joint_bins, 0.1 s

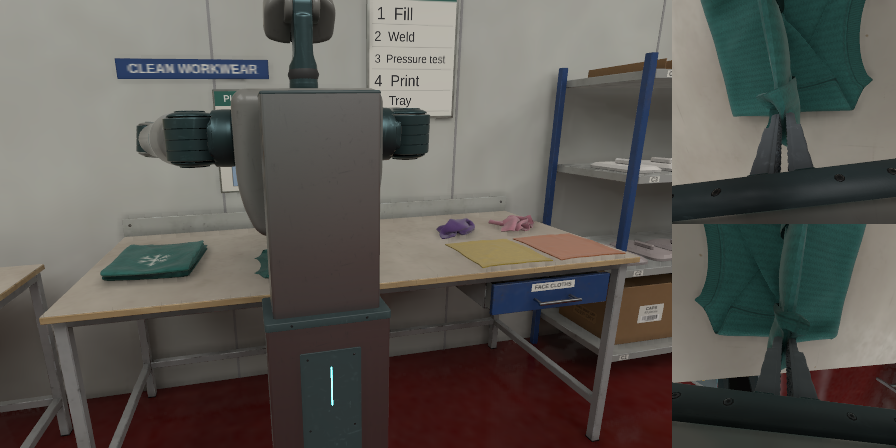R joints 92 2 -102 113 95 -98 112, 414 6 951, 0 -35 -94, -1 -94 35, 8. L joints 89 25 -97 94 97 -63 -114, 627 4 951, 0 -35 -94, 1 94 -35, 8. Torso joints 739. Base. Camera -855 128 1285, 95 -20 -24, -21 -98 -2

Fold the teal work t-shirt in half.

125 122 124 120 127 127 127 13 123 133 129 127 131 134 120 14 128 128 128 128
